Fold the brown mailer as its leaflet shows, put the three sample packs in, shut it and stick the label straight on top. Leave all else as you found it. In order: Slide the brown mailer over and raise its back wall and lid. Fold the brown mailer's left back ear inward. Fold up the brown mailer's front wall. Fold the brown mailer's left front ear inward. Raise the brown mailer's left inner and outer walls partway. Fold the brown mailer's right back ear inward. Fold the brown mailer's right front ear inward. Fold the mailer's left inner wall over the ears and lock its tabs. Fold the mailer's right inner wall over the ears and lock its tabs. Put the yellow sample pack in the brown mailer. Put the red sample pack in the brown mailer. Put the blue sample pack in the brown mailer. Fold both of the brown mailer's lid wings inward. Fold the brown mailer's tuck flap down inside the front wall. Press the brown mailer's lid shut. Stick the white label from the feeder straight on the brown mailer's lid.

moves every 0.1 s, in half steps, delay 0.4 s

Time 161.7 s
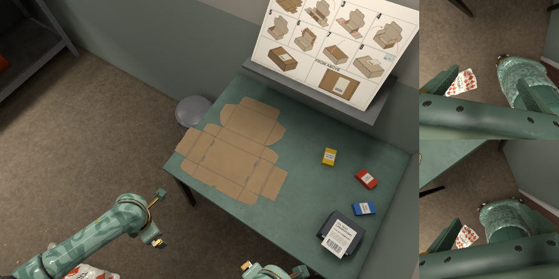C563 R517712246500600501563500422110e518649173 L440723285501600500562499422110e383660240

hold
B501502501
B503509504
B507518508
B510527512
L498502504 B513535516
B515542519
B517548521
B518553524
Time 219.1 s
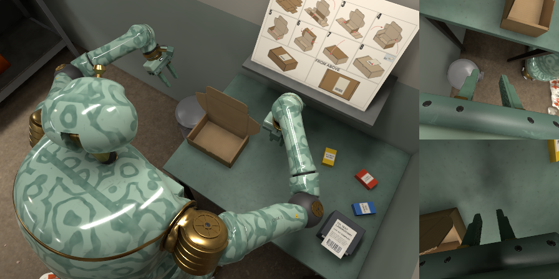C563 R541737363499600501583501445028e547697292 L444731430534591477445500417040e362689407

R592508475516488491522
R606512468519488489500
R608512470518488487511
R609512471520486486500
R609510471521486488511e499510452
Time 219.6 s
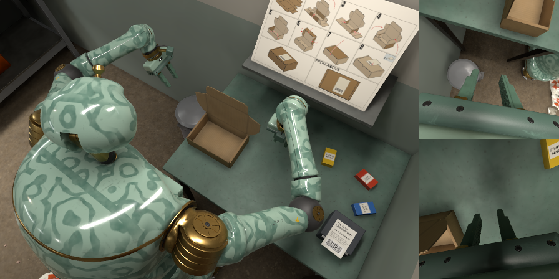C563 R548737362501600506585502447045e547698289 L444731430534591477445500417040e362689406

R605510472519488489500
R599514475518488487500
R566532489514492491500
R534544506
R511532509
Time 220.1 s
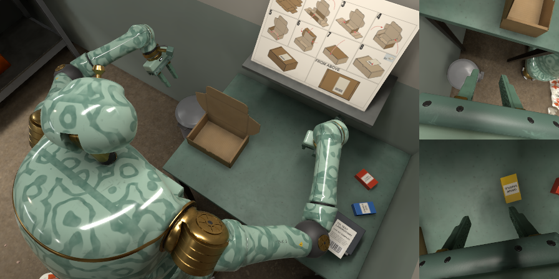C563 R578741354509597524591502459072e549701274 L444731430534591478445500417040e362689406

hold
R499500498
hold
R498502501
R504520507
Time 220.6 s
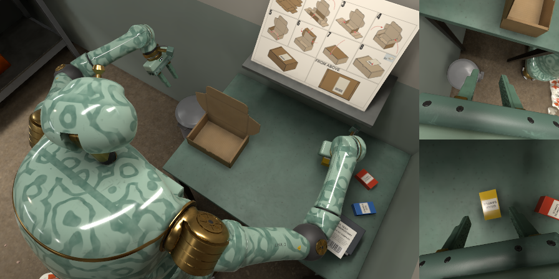C563 R590749353512594532593501463072e548703272 L444731430534591477445500417040e362689406

R509540514
R509548516
R507544515
R506534513500498497500
R505524509
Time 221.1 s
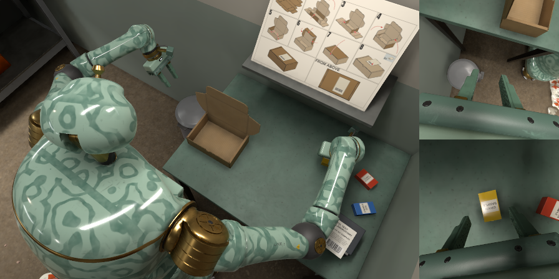C563 R591752354512594532593501463072e547703273 L444731430534591478445500417040e362689406

R503514503
hold
hold
R497498500500502500463
hold
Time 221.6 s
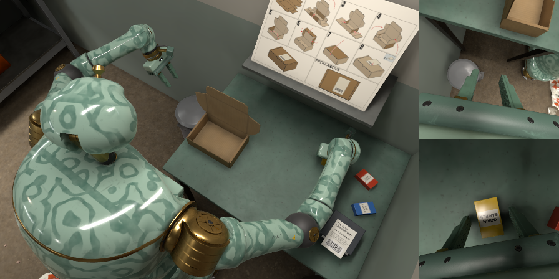C563 R593762358513594532593500464072e544705280 L444731430534591478445500417040e362689406

hold
hold
hold
R502498499500498500494
hold
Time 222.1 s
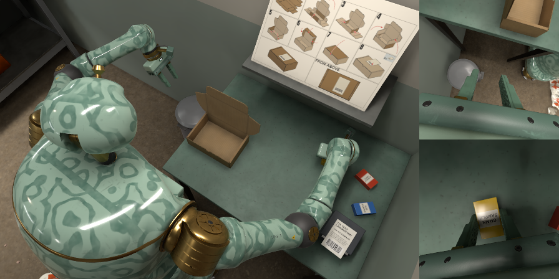C563 R593762358513594532593500463039e544706281 L444731430534591478445500417040e362689406

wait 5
R499496498
hold
hold
hold
R501450502
R498404501501502502500
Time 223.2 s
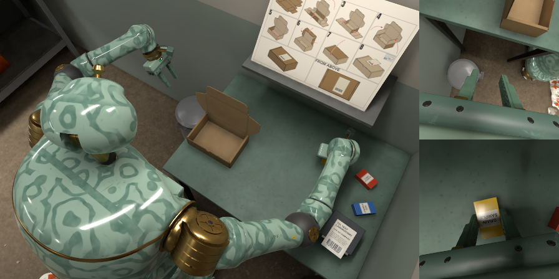C563 R593762358513594532593500464039e544706281 L444731430534591478445500417040e362689406

R478400495
R452424493500502500500
R424458488500504500500
R403482484498504501500
R391494482498504501500
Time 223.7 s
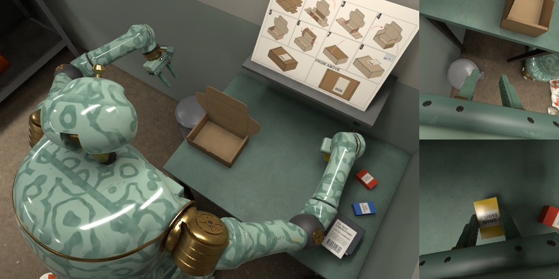C563 R592749358513594532593500463039e546703279 L444731430534591478445500417040e362689406

R385496481500506503500
R387498480501506502500
R385498481498506501500
R387498483498506501500
R388498484
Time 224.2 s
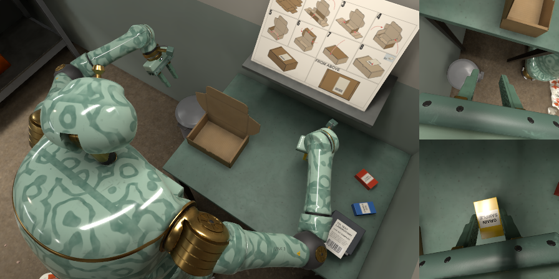C563 R568741354515594531591499459039e547704268 L444731430534591477445500417040e362689406

R388498494500506500500e481528521
R393496509500506500500e476532546
R395498528498506501500e472530566
R400498542498506501500e464528582
R404498557500506500500
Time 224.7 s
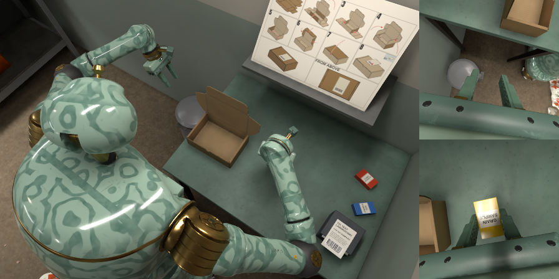C563 R538741349516594531589499454039e544708263 L444731430534591477445500417040e362689406

R409498566501506502500
R410496567501504502500
R409498566503504500500
R415502564502506499500
R426512555
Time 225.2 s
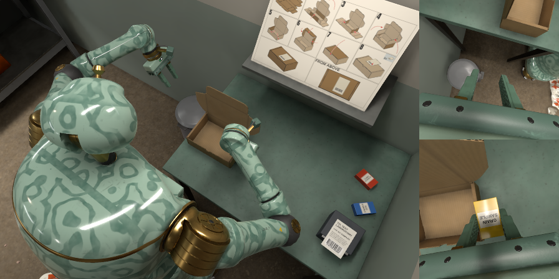C563 R510741360518594529586499449039e535716283 L444731430534591478445500417040e362689406

R456538532501502502500
R486564509
R500572497
R502564496
R502552496
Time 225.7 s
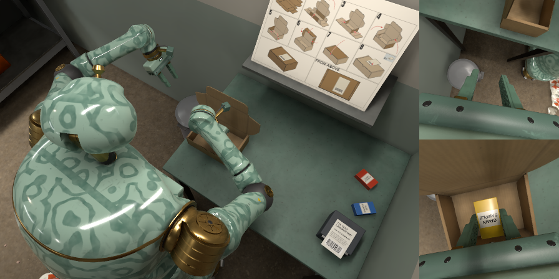C563 R488743377519594528583499445039e519717306 L444731430534591478445500417040e362689406

R503536497
R500516497
hold
hold
R502500499
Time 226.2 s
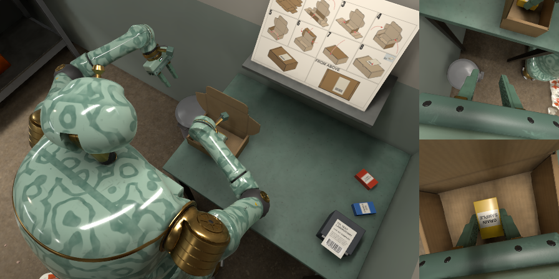C563 R488760378519594528583500444039e516721302 L444731430534591478445500417040e362689406

hold
R502500499500500500510
R500498500500500500506
R500492500
R500462500
R497432500
R500412500
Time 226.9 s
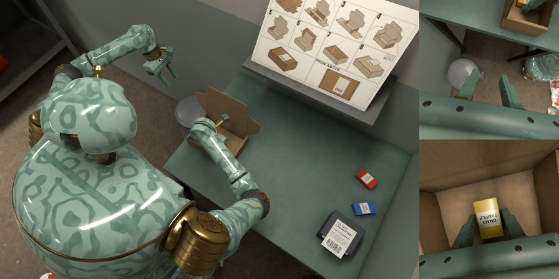C563 R488761377519594528583500445049e516721301 L444731430534591478445500417040e362689406

R509408492500502500507e509482524
R543440467499504498500e535486489
R578480440499508498506e556496445
R597496426500510500500e566498416
R602500422498510501505e564494405
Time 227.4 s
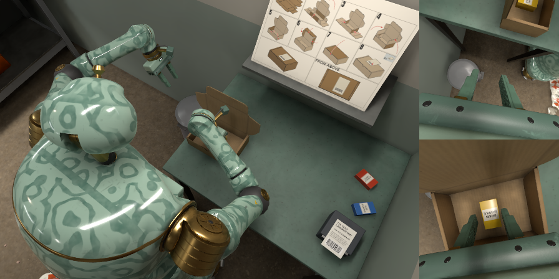C563 R488746377518594529583501445045e516720304 L444731430534591477445500417040e362689406

R602502422497510500500
R603502424499510498506
R608500433500510500500
R611500443500510500505e536472412
R615500456499508498500e528472427
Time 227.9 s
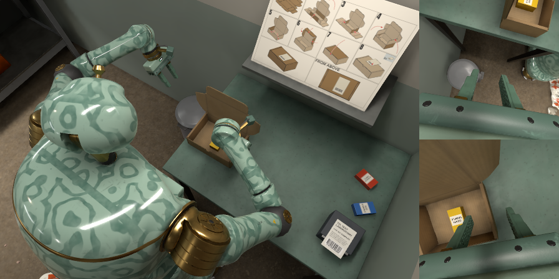C563 R510741360520594527579501439062e530718289 L444731430534591477445500417040e362689406

R614500467499508498505e522472445
R619500474499510498500
R623500475500510500505
R624500477502510499500
R623500475500510497506
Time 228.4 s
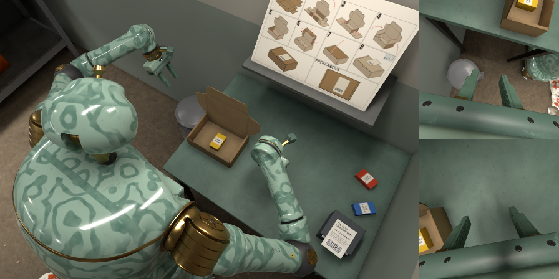C563 R541741345523594525574500432078e542711264 L444731430534591478445500417040e362689406

R623500475499510498500
R624500477500510500505
R624500477502510499500
R623500475500510497505
R618500476500510497500
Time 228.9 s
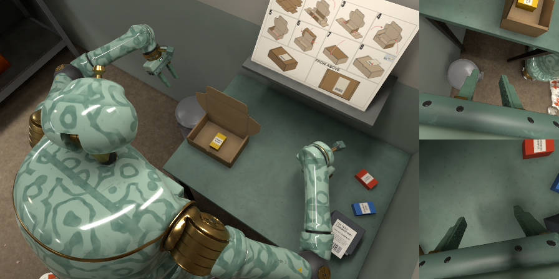C563 R575741338525594523567500426089e547703256 L444731430534591478445500417040e362689407

R607504481500508497500
R573526494
R539542503499502498500
R515530506
R504510505
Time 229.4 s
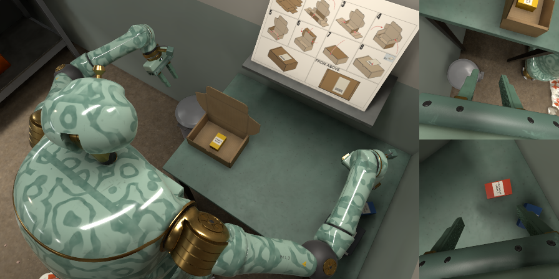C563 R609742332527594521560500420099e550699262 L444731430534591478445500417040e362689406

R497502503
hold
R498502501
R508520504
R516540507
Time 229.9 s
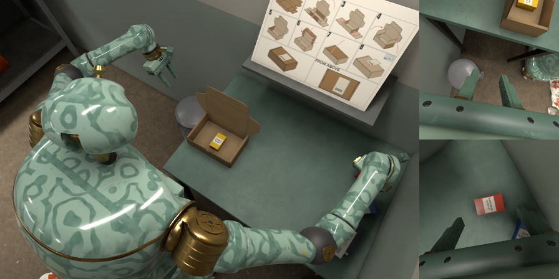C563 R617748332527594520559500419099e551698270 L444731430534591478445500417040e362689407

R519546510500502500500
R518544509502502499497
R514536507
R509526505
R504514502
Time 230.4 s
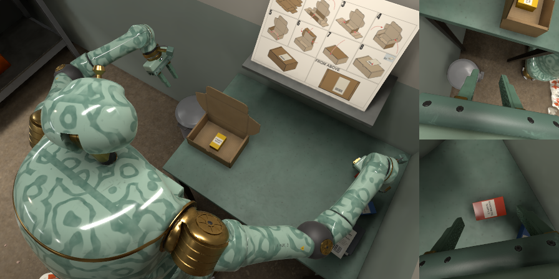C563 R620754333527594520559500419099e550699273 L444731430534591478445500417040e362689407

hold
hold
R499498498500500500465
hold
R500498500
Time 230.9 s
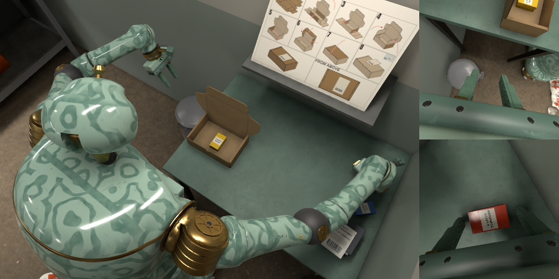C563 R622762335528594520558500419096e549698282 L444731430534591478445500417040e362689407

hold
hold
R499498498500500500494
hold
hold
R500498500
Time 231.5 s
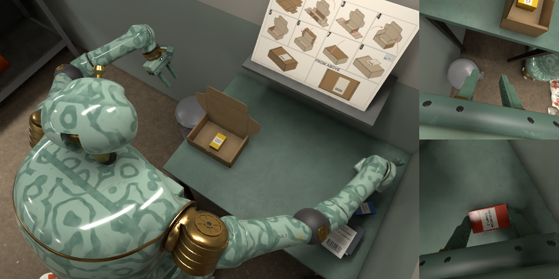C563 R622762335528594520558500419066e549698282 L444731430534591478445500417040e362689407

hold
R500490500
R500448500
R497406500
R474404503500492500500
R447428508500484500500
R418460511500472503500
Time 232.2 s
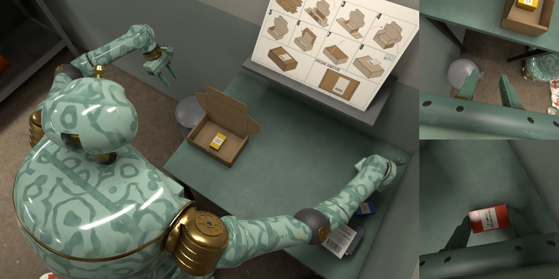C563 R622760335528594520558500419066e549698281 L444731430534591477445500417040e362689407

R397484514500462503500
R387496514500460503500
R382498515500458503500
R378498516500458503500
R379498515500458503500
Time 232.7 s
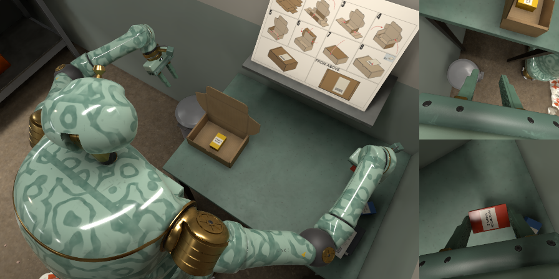C563 R609742337525594524570500429066e551698269 L444731430534591477445500417040e362689407

R379500515500458503500
R379500515501458502500
R379498515501458502500
R379498515500458503500e488516502
R379498515500458503500e486520512
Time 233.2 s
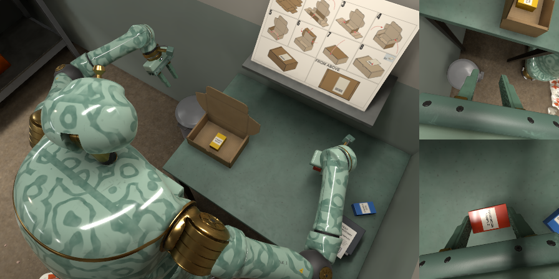C563 R577741341514594531592499461066e548702256 L444731430534591477445500417040e362689407

R381498516498458501500e488520520
R383498522500458500500e489524533
R386498533501458502500e486526548
R393498543500460503500e483526564
R396496551501460502500e479526578
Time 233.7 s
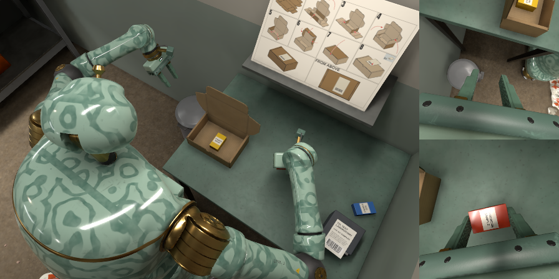C563 R545741345501594534600500498066e545705255 L444731430534591478445500417040e362689406

R403498558500460500500e474524587
R406498566500460500500e468518595
R404498570501460502500e463512596
R403498568501460502500e456508594
R405498567501460502500e451504594
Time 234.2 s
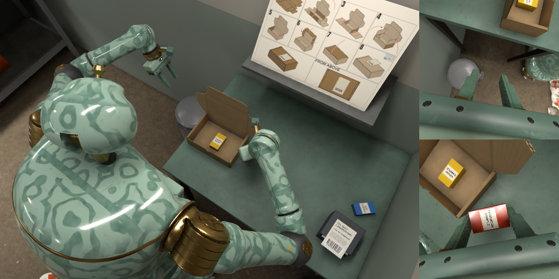C563 R515741356488594532593500537066e540712270 L444731430534591478445500417040e362689406

R406496568501460502500e444498592
R409500566501460502500e439494585
R418508558503464500500e437494571
R449536535503480500500
R482562513
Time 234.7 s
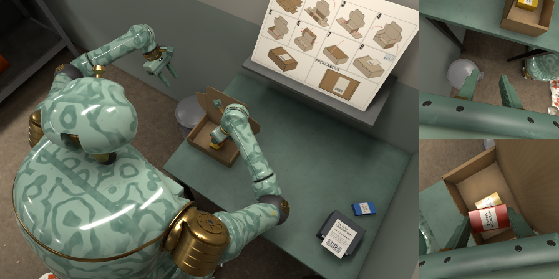C563 R488741375476594524572501570066e529715297 L444731430534591478445500417040e362689406

R499574498
R503570497500500500500
R502554499
R500536497
R502518496
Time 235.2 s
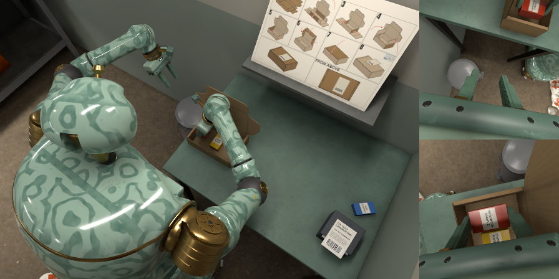C563 R474751386471594519555500583066e515717310 L444731430534591478445500417040e362689406

hold
R502504499
hold
R502504499500502500510
R502502499500502500505
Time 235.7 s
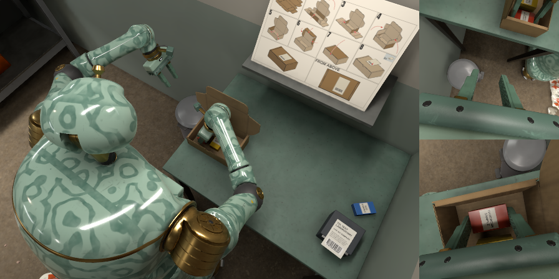C563 R474761386471594519555500584066e512720307 L444731430534591478445500417040e362689406

R500492500
R500460500
R500428500498500501503
R503410497
R511408491499502498504
R543442467496508498500e544482487
